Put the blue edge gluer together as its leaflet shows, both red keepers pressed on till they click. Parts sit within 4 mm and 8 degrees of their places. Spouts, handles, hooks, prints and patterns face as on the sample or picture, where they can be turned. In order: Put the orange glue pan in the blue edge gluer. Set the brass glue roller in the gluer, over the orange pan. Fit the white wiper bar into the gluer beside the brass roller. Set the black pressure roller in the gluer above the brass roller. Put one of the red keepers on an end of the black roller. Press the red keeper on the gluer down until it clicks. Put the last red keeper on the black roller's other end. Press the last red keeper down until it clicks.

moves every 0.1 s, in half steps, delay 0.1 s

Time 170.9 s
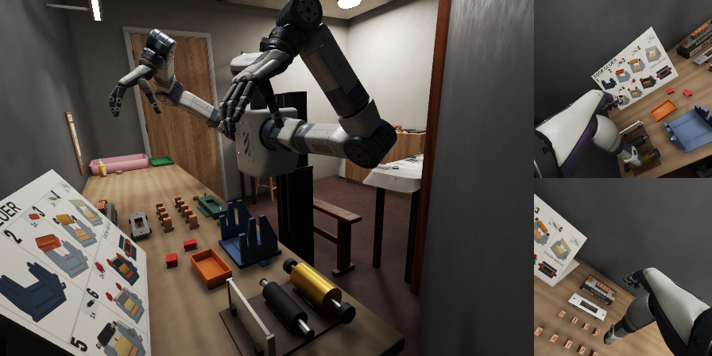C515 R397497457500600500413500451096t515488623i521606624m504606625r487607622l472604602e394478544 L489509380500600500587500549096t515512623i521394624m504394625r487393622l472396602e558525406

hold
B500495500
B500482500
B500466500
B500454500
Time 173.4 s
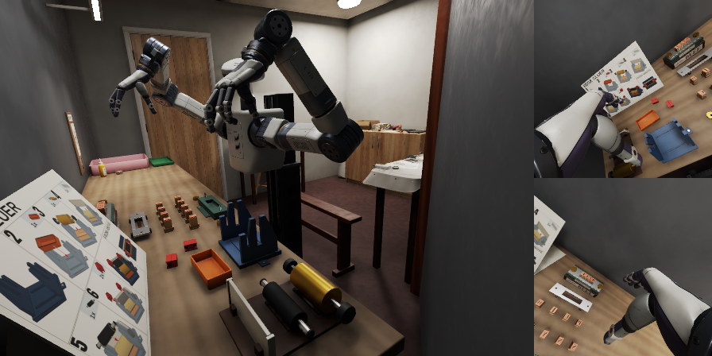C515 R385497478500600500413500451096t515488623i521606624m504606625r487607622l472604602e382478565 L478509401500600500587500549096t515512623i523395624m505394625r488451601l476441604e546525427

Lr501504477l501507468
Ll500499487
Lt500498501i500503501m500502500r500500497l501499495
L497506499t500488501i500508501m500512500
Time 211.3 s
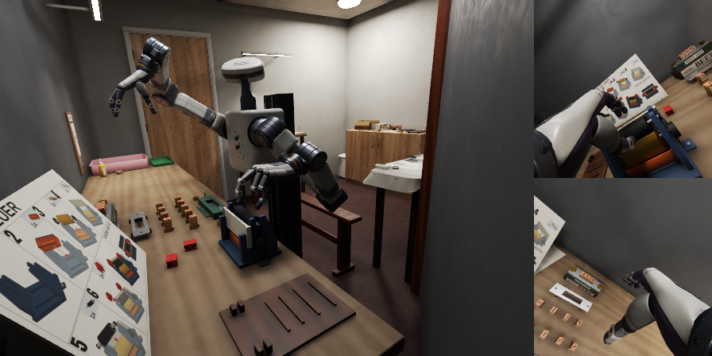C515 R385497478500600500413500451096t515488623i521606624m504606625r487607622l472604602e382478565 L481558413447579469569561539047t515484624i523423626m506423625r490460562l478460556e556589489

L503454503r500500502l500500502
L501470502r500500502l500500502
L500486500r500500502
hold
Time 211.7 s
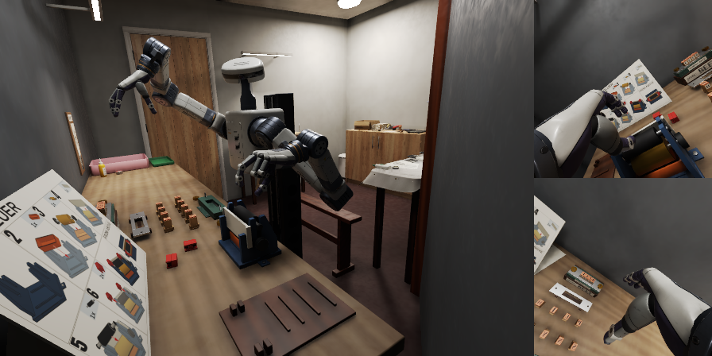C515 R385498478500600500413500451096t515488623i521606624m504606625r487607622l472604602e382478565 L482550413447579468569561539046t515484624i523423626m506423625r490460565l478461560e558585482

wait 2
Lt500503501i500496501m500504498
Lt500512501i497486501m499520487
Lt500521500i495478499m499528471
Lt500523498i494478497m500526459
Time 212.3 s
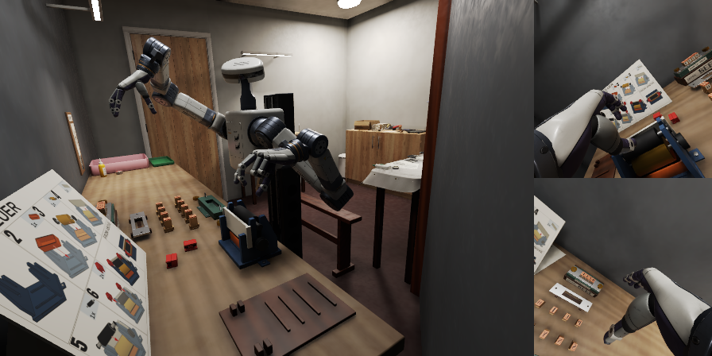C515 R385497478500600500413500451096t515488623i521606624m504606625r487607622l472604602e382478565 L482550413447579469569561539051t515491625i522413627m506437617r490460566l478461560e558585482

Lt500517497i494486497m501513466
Lt500509498m501504480
hold
hold
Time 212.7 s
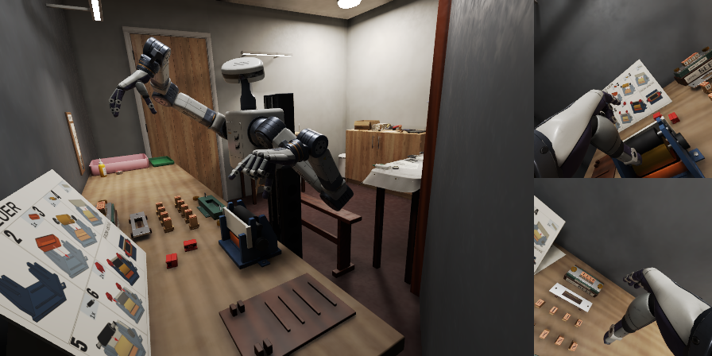C515 R385497478500600500413500451096t515488623i521606624m504606625r487607622l472604602e382478565 L482550413447579469569561539072t515512623i515394624m506456575r490460566l478461560e558585482

Lm500500499
Lt500489502i500510502
L491500500501500497500t500483502i500518502
L480502500501500493500t500485501
L461504500504500483500t500489500i500511500
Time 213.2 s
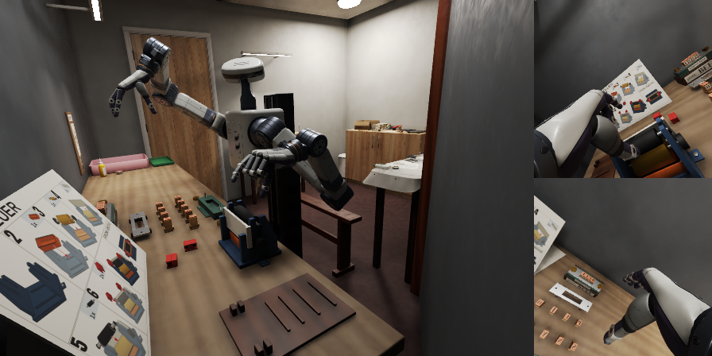C515 R385497478500600500413500451096t515488623i521606624m504606625r487607622l472604602e382478565 L480550413449580469570560539049t515497625i515410626m506456574r490460566l478461560e559584480

L444506501506500478500t500491500i500504500
L426508500507502471500i500504500
L419510500508502468500t500499500i500501500
L412516499506502465500t501493500i501508500m500500499r500499499l501500499
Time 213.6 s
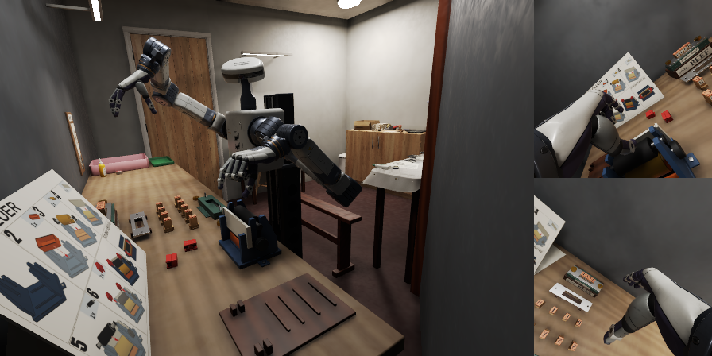C515 R385497478500600500413500451096t515488623i521606624m504606625r487607622l472604602e382478565 L469552414463589473579546540038t515489625i515416626m506456574r490460566l478461560e561576468

L415524500507502466500t500499500i500503500m500501500r500500501l501500500
L415538500505504467500t500491499i501510499m500500499r500500499l500500499
L419550500505504467500t500502500i500498500m500500501r500500501l500500501e461392401
L424564501504504470500l500500501e453392413
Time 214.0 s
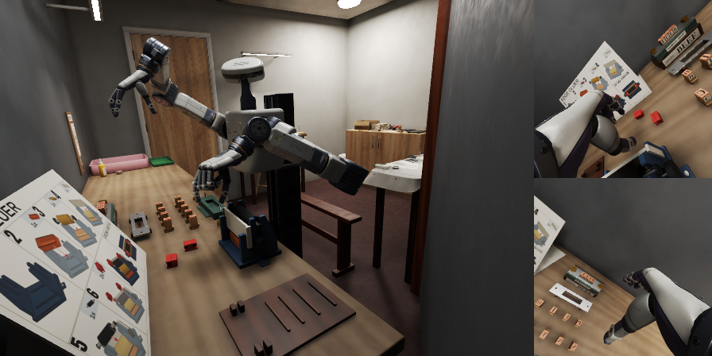C515 R385498478500600500413500451096t515488623i521606624m504606625r487607622l472604602e382478565 L451560414487597478589521540029t515484624i516423625m506456574r490460565l479461559e555551439

L431574502503504472500t500504500l501500500e446394426
L440572502503504477500
L448564501502504480500l500500499
L463546501501502487500m500500499
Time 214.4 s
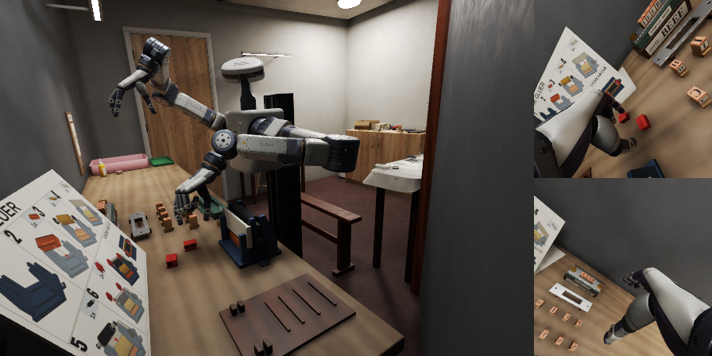C515 R385497478500600500413500451096t515488623i521606624m504606625r487607622l472604602e382478565 L440573414503598480592505538035t515488624i515418626m506456575r490460566l479461560e546535428

L477530501500502491500
L489514500
hold
hold
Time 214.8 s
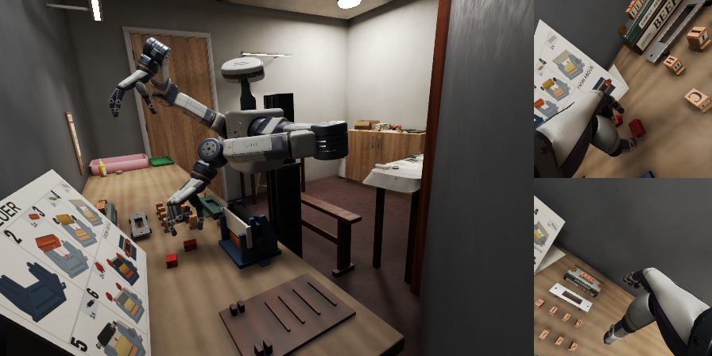C515 R385498478500600500413500451096t515488623i521606624m504606625r487607622l472604602e382478565 L436578414509598481593499537035t515488624i515418626m506456574r490460566l479461559e537524423

hold
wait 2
L500514500t500495500i500505500
L501528502
L501540502501502502500t500495500i500505500
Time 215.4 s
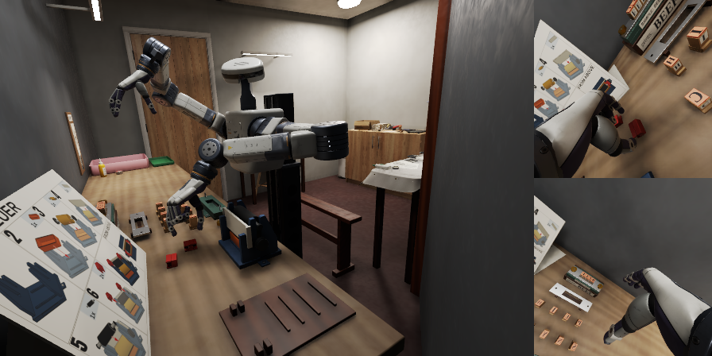C515 R385497478500600500413500451096t515488623i521606624m504606625r487607622l472604602e382478565 L436579414508598481593500537034t515487624i515419626m506456574r490460566l479461559e537524423

L500542500t500496500i500505500
L500536500t500496500i500505500
L500524500t500496500i500506500
Lt500496500i500506500
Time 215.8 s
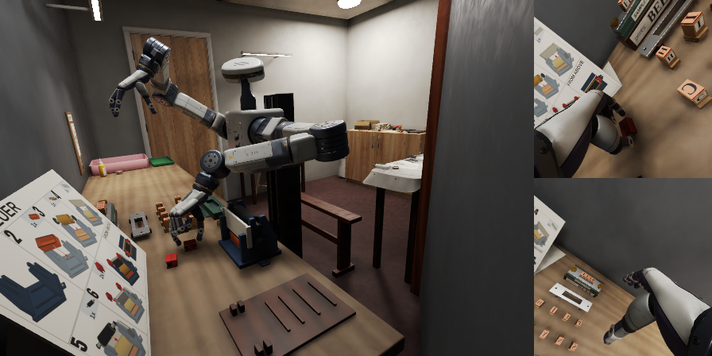C515 R385497478500600500413500451096t515488623i521606624m504606625r487607622l472604602e382478565 L436587414507598481593500536024t516481624i515426626m506456574r490460566l479461559e537525422

Lt500496500i500506500
Lt500496500i500506500
Lt500498499i500504499
Lt500492498i501509497m500500498r500500498l500500499
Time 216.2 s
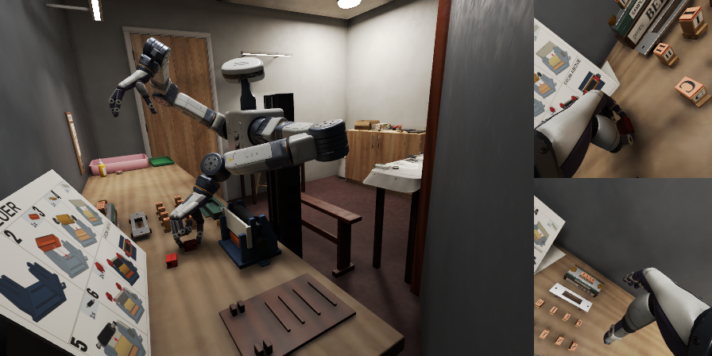C515 R385497478500600500413500451096t515488623i521606624m504606625r487607622l472604602e382478565 L436588414507598481593500536018t516478625i515432626m506456574r490460566l479461559e537524422

Lt501486497i502513496m500500497r500500497l501500497
Lt501485497i502513496m500500497r500500497
Lt501485497m500500497r500500497l501499497
Lm500500497r500500497
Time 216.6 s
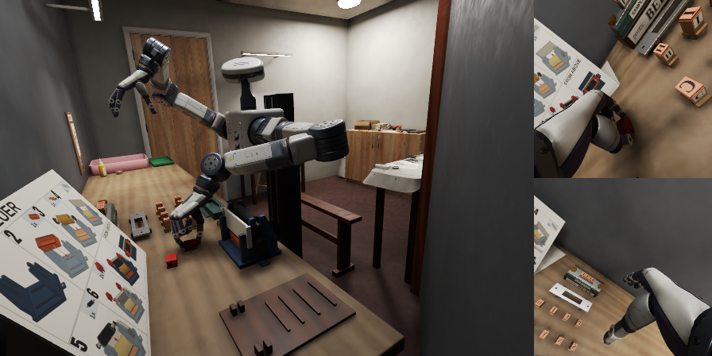C515 R385497478500600500413500451096t515488623i521606624m504606625r487607622l472604602e382478565 L436588414507598481593500536017t516477624i516433625m506456571r490460563l479461557e537524422

L500496500i501513497m500500497r500500497l500500498
L500490500m500500497r500500497l500500498
L505478498503498501500
L513464494508498503500i502514496m500500497r500499497l500499498
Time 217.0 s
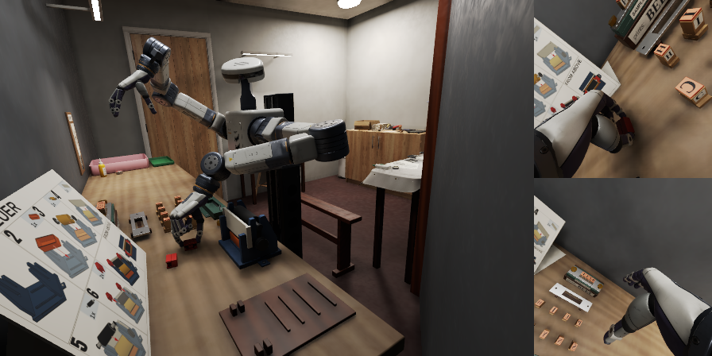C515 R385498478500600500413500451096t515488623i521606624m504606625r487607622l472604602e382478565 L436587414507598481593500536017t515477624i515433625m506456567r490460559l479460554e538525423

L523452488516498506500
L535446480524498509500
L546444476532496512500m500499498r499499499l500499499
L552446475534496513500
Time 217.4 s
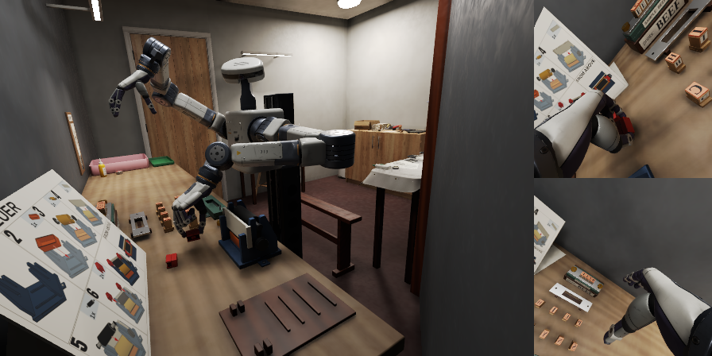C515 R385497478500600500413500451096t515488623i521606624m504606625r487607622l472604602e382478565 L442577412502600494592500538017t515477624i515433625m506456564r490459557l479459552e547537429

L556446473537496514500
L554450474535496515500r500498499l500500499
L553452472535496515500
L553456472535496515500
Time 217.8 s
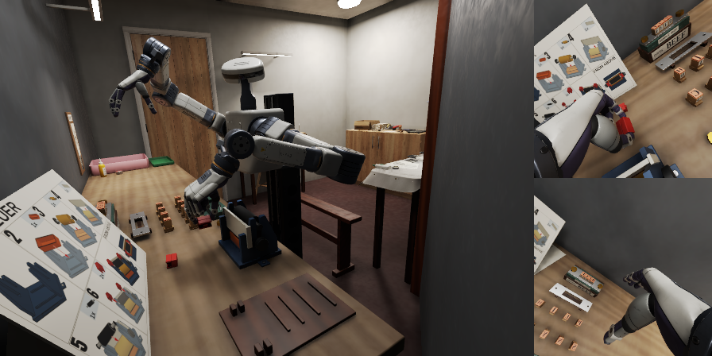C515 R385497478500600500413500451096t515488623i521606624m504606625r487607622l472604602e382478565 L451568408493599516591500541017t515477624i515433625m506455563r490458556l478458551e551546434

L555460471538496516500
L556466473536496517500
L554472474535496515500
L554480474535496515500
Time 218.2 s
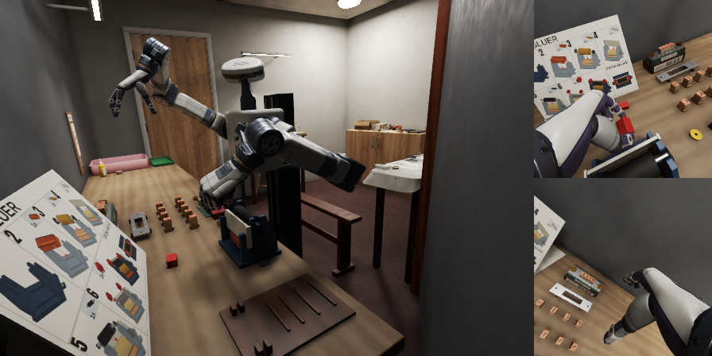C515 R385498478500600500413500451096t515488623i521606624m504606625r487607622l472604602e382478565 L462559403481590539590500543017t515477624i515433625m506455563r490457556l478458551e552552438

L554486474536496517500
L556492473534496518500
L554498474534496518500
L554502474534496518500
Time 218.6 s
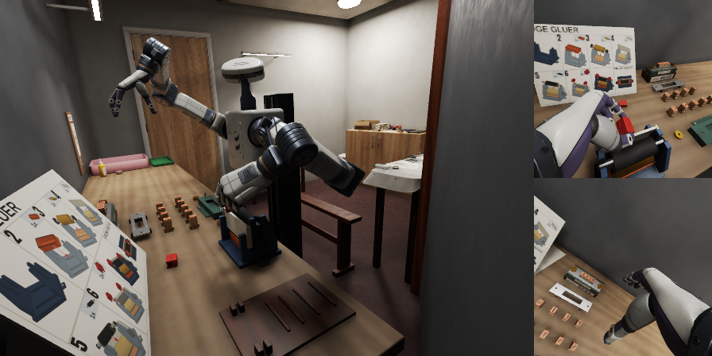C515 R385498478500600500413500451096t515488623i521606624m504606625r487607622l472604602e382478565 L473555399469575559589500546017t515477624i515433625m506455563r490457556l478458551e552556439

L551506476533498516500
L545508478528498514500
L537510484523498512500
L524510490517498508500
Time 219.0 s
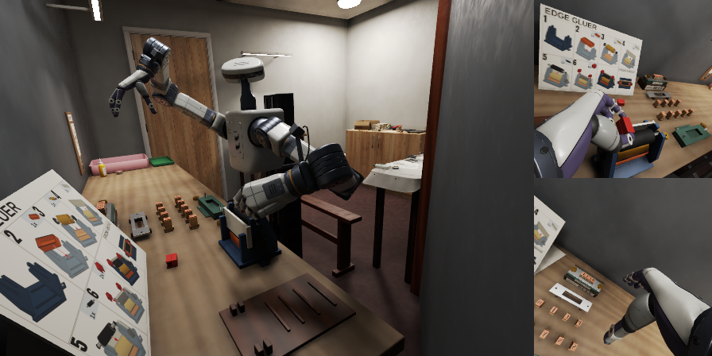C515 R385498478500600500413500451096t515488623i521606624m504606625r487607622l472604602e382478565 L484555394459553574587500548017t515477624i515433625m506455563r490457556l478458551e551559441

L513506494
L505502498503500501500
hold
hold
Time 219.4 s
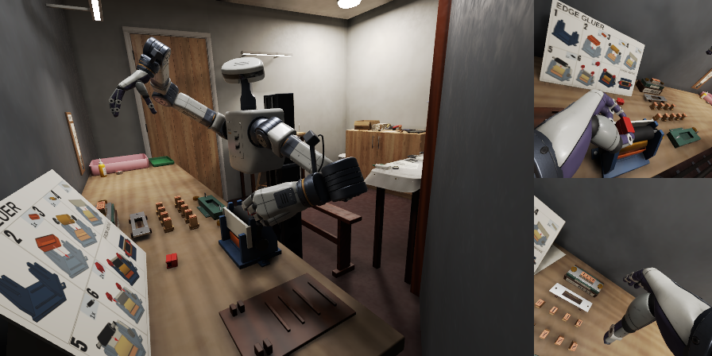C515 R385497478500600500413500451096t515488623i521606624m504606625r487607622l472604602e382478565 L486556393457548577587500549017t515477624i515433625m506455563r490457556l478458551e551560441

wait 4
L499510498
L499516498
L500514496
L500504496
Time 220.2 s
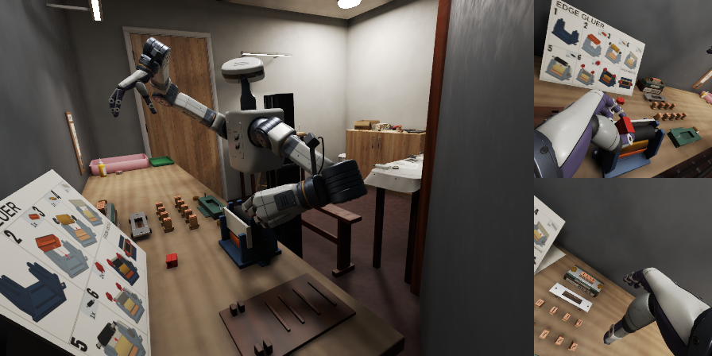C515 R385498478500600500413500451096t515488623i521606624m504606625r487607622l472604602e382478565 L486558393457548577587500549017t515477624i515433625m506455563r490457556l478458551e551560441

L502500495
L504500494
L504504494509500505500
L502510495517500510500e497502497
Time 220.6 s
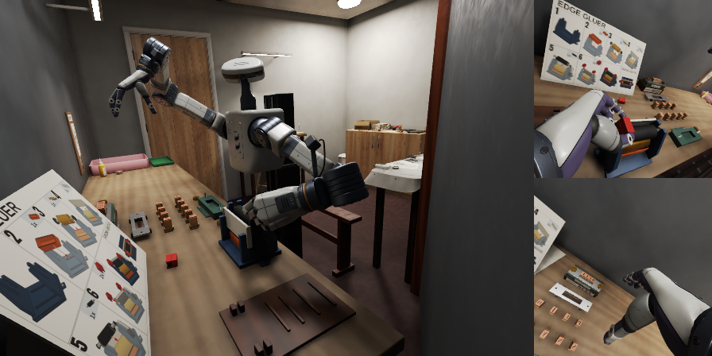C515 R385497478500600500413500451096t515488623i521606624m504606625r487607622l472604602e382478565 L486558392457548577587500549017t515477624i515433625m506455563r490457556l478458551e550560440

L502516495527500517500e493508499
L502518495530500518500
L503514497525500513500
L501510497517500508500
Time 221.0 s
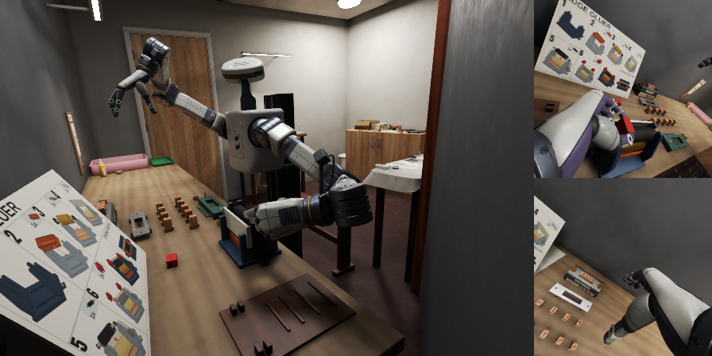C515 R385497478500600500413500451096t515488623i521606624m504606625r487607622l472604602e382478565 L487560391453531583587501549017t516477624i515433625m506455563r490457556l478458551e549561440

hold
hold
hold
L498502501t500489498i501509498
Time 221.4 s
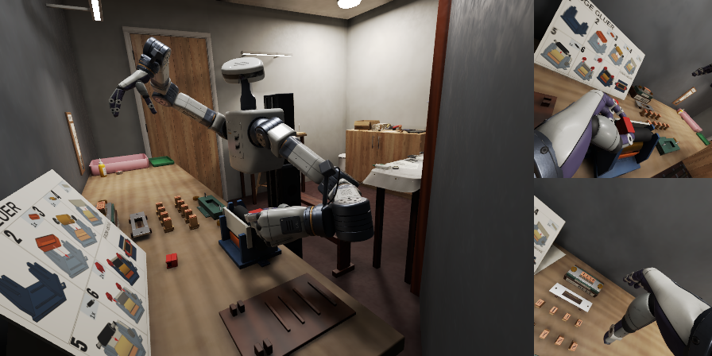C515 R385497478500600500413500451096t515488623i521606624m504606625r487607622l472604602e382478565 L487561391452523585587500549018t516477624i515433625m506455563r490457556l478458551e548563440

Lt500496499i500503499
Lt500501500i500499500
L500498500t500503500i500497500
L500492500495500493500t500505500i500495500
L499486503490500487500t500505500i500492500m500501505r500502503l500501504
L498476505482500479500t500502500i500494500m500502507r500503504l500501503
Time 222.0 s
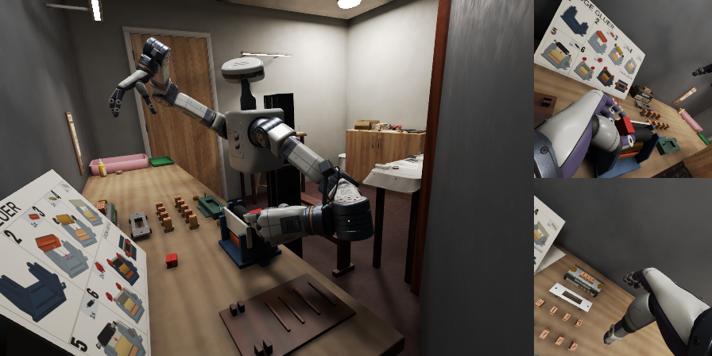C515 R385498478500600500413500451096t515488623i521606624m504606625r487607622l472604602e382478565 L487561391453524585587499549023t515481624i515430625m506455563r490457556l478458551e548562440

L501470508476502475500m500502507r500502507l501502505
L515470513471502473500m500500506l500500503
L528478518471502473500r500501503l500499503
L530488518471504473500m500499503r500500502l500500502
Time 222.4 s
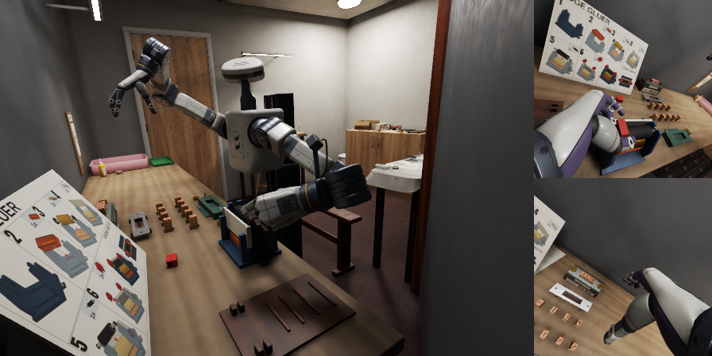C515 R385498478500600500413500451096t515488623i521606624m504606625r487607622l472604602e382478565 L488556392459544580587493549027t515483624i515424625m506457571r490460563l478460556e551557439

L521498513474504476500r500500502
L511512506484504483500r500500502e512492508
L505524502l501500501e508500508
L502532499e507504510
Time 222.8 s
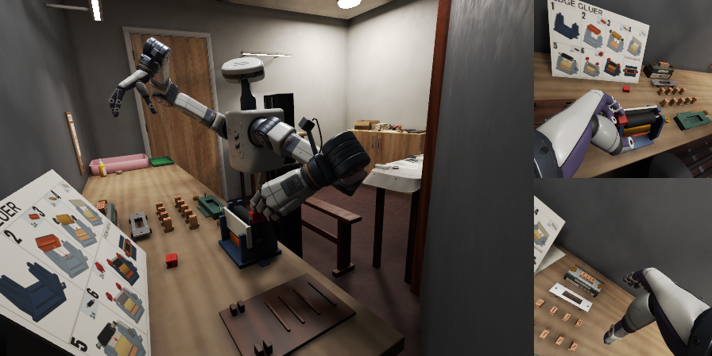C515 R385497478500600500413500451096t515488623i521606624m504606625r487607622l472604602e382478565 L493556395469563571586488549027t515483624i516424625m506456574r490460565l478460558e555556441

L503538501e504510509
L503540501l500501501
L503540501i496498501
L503540501
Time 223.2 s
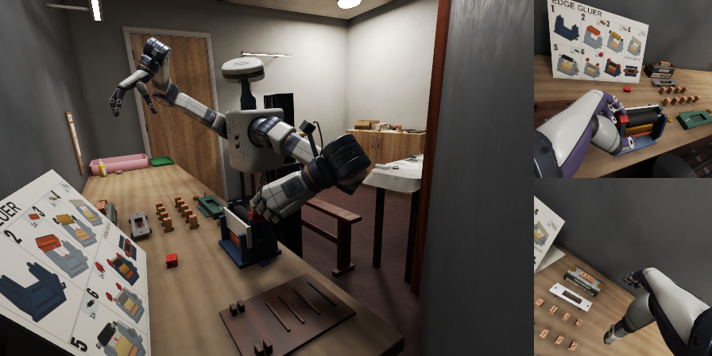C515 R385497479500600500413500451096t515488623i521606624m504606625r487607622l472604602e382478565 L493558394467564569587491549026t515483624i520426624m506456574r490460566l479461559e555556442

Li494497502
Li493496502
Li492496501
Li491495501
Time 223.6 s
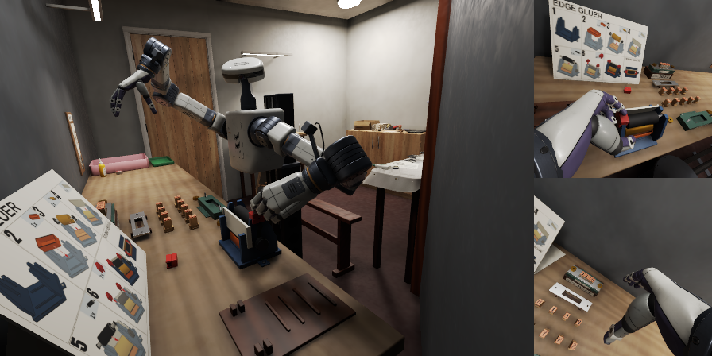C515 R385497479500600500413500451096t515488623i521606624m504606625r487607622l472604602e382478565 L493558394466564569587493549026t515483624i520427626m506456574r490460566l478461559e555556442

L500530504
L501514506i490494500
L498502505
L496492502503500492500i491495499
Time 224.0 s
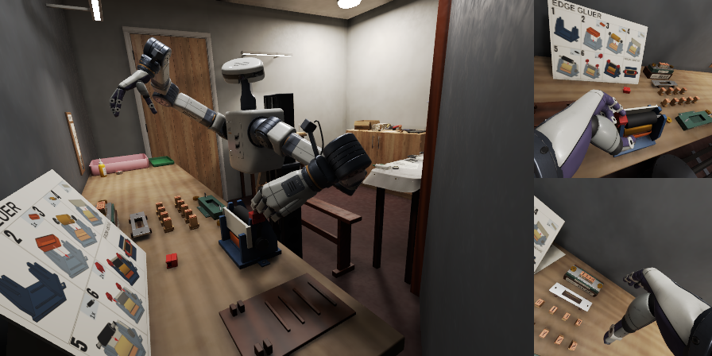C515 R385498479500600500413500451096t515488623i521606624m504606625r487607622l472604602e382478565 L493556395468564570587490549027t515483624i514425626m506456574r490460566l478461559e555556442

L489492496500500500500
L477496486495500509500i494496499
L469506485492500512500i500502499
L472518486494500511500i502504499
